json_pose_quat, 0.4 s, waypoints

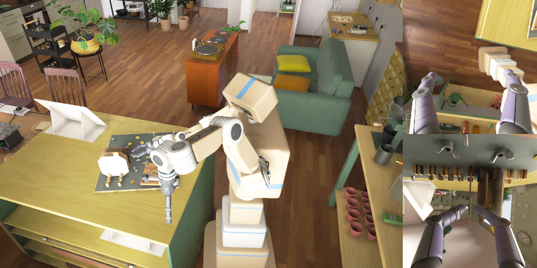R 674 -171 121, 93 9 -34, -10 99 0, 14, tips 0 -16 146, 0 15 147. L 339 426 442, 0 0 -100, 0 -100 0, 126, tips 0 75 146, 0 -74 147. Base. Camera 196 1024 1241, 4 -78 -63, -100 -4 -1
{"right": {"position": [0.674, -0.171, 0.121], "rotation": [0.572, -0.043, 0.818, 0.028], "gripper": 0.014, "thumb": [0.000, -0.016, 0.146], "index": [0.000, 0.015, 0.147]}, "left": {"position": [0.339, 0.426, 0.442], "rotation": [0.001, 1.000, 0.000, -0.001], "gripper": 0.126, "thumb": [0.000, 0.075, 0.146], "index": [0.000, -0.074, 0.147]}, "base": [0.000, 0.000, 0.000]}

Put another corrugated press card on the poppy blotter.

{"right": {"position": [0.707, -0.168, 0.109], "rotation": [0.571, -0.041, 0.820, 0.031]}}
